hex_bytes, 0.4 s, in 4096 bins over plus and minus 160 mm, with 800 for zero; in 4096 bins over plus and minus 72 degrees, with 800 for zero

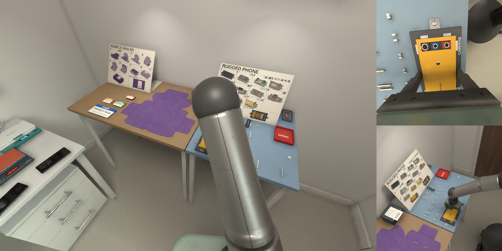R 151 661 522, 0 100 0, -40 0 -92, 87. Base. Camera 691, 0 70 71, 100 0 0

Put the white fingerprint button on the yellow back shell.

8237F8725800800800351800800800
